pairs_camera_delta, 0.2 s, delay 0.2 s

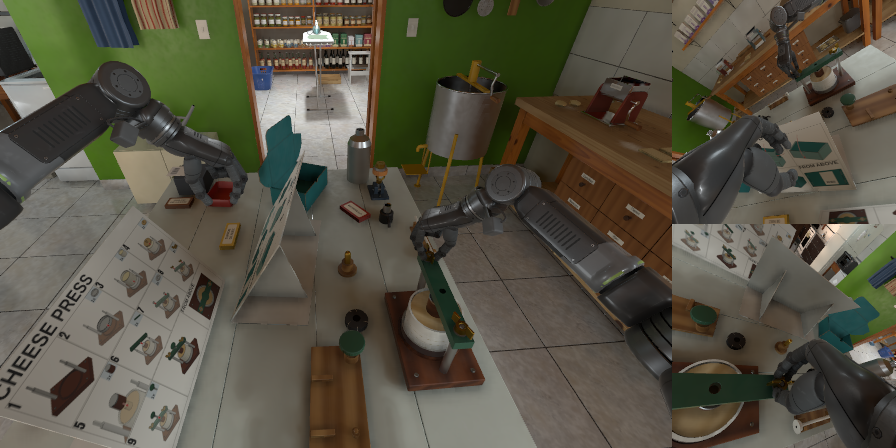R 210 66 691, 0 79 62, -90 -27 34, 12, tips 15 33 124, 24 58 125, 6 63 125, -10 40 63, -21 40 56. L -222 -52 596, 0 78 62, -95 18 -23, 31, tips 15 -24 124, 23 -70 125, 6 -70 125, -10 -40 66, -22 -40 59. Base. Camera 667, 0 -78 -62

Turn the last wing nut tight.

R: position x=+1 y=+1 z=+0 rotation rx=-0.1 ry=+32.6 rz=+25.7 grip=-12 thumb thumb_x=+3 thumb_y=+26 thumb_z=-11 index index_x=-3 index_y=-13 index_z=-5 middle middle_x=-1 middle_y=-14 middle_z=-6 ring ring_x=+0 ring_y=+0 ring_z=-4 little little_x=+0 little_y=+1 little_z=-3 | L: position x=+0 y=+0 z=-1 grip=-1 thumb thumb_x=+0 thumb_y=+0 thumb_z=+0 index index_x=+0 index_y=+0 index_z=+0 middle middle_x=+0 middle_y=+0 middle_z=+0 ring ring_x=+0 ring_y=+0 ring_z=-1 little little_x=+0 little_y=+0 little_z=+0 | base forward=+0 left=+0 turn_left=+0.0
